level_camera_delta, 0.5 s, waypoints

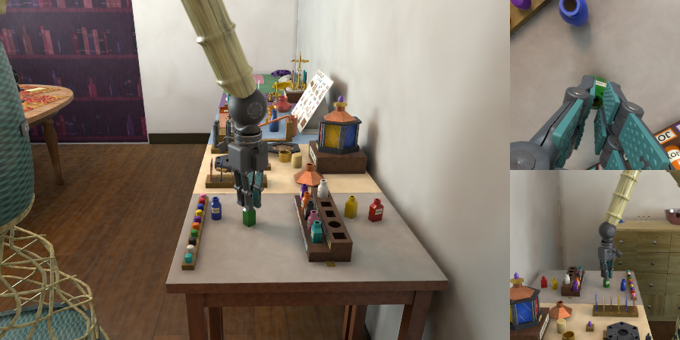R -14 423 810, 1 100 0, 77 0 64, 11. Camera 494, 0 39 92, 100 0 0

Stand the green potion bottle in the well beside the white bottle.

R512475501500497500489
